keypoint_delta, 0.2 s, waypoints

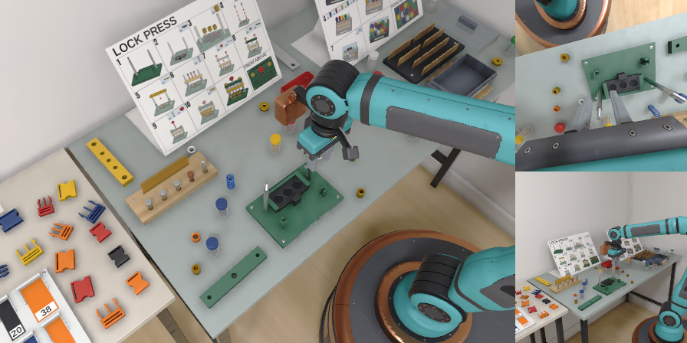R 136 812 545, 0 100 -1, -76 -1 -65, 33. Camera 949, 0 84 54, 100 0 0

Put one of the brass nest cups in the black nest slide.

R552492546500499503500500503
